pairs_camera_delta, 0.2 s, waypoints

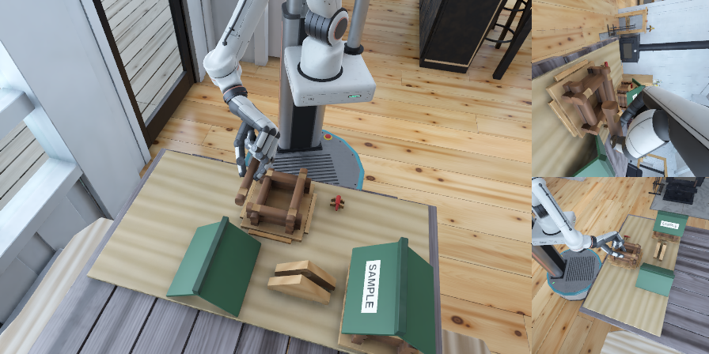R -40 -13 930, -22 97 2, 96 22 -17, 6, tips 21 47 176, 22 85 178, 10 64 89, -14 61 80, -31 59 72. Base. Camera 872, 0 -64 -77

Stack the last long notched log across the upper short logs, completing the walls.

position x=+32 y=+12 z=+29 rotation rx=+0.1 ry=+0.1 rz=-0.6 grip=-6 thumb thumb_x=+1 thumb_y=+13 thumb_z=-4 index index_x=+2 index_y=-13 index_z=-4 middle middle_x=+0 middle_y=-1 middle_z=+1 ring ring_x=-1 ring_y=+0 ring_z=+0 little little_x=+1 little_y=+0 little_z=+1 | base forward=+0 left=+0 turn_left=+0.0
